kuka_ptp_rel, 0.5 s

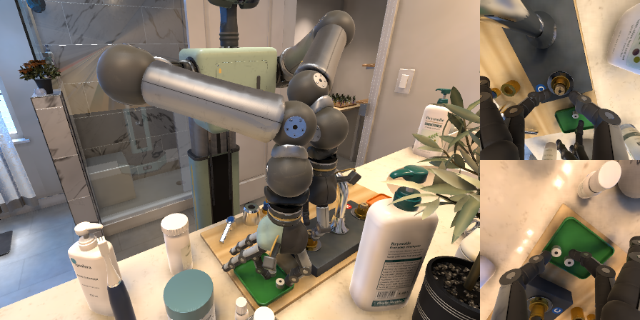R joints 102 30 -113 84 -75 12 -76, 590 -213 42, -2 -2 -100, -77 -64 3, 27, tips 0 -23 145, 23 102 129, 0 22 147, -23 103 129. L joints 115 -15 -129 67 -57 41 -28, 560 -93 93, -4 2 -100, 92 -40 -5, 28, tips 0 24 145, 23 -102 129, 0 -22 147, -23 -103 129. Torso joints 756. Base. Camera 863 -468 467, -77 48 -41, 53 85 -1

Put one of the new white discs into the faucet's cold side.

R: PTP_REL {A1 2.27, A2 1.05, A3 -4.92, A4 3.47, A5 4.03, A6 1.06, A7 2.00}
R: GRIP(27.1)
L: PTP_REL {A1 -2.43, A2 0.53, A3 2.45, A4 -0.99, A5 -3.32, A6 -3.18, A7 -2.10}
L: GRIP(29.0)
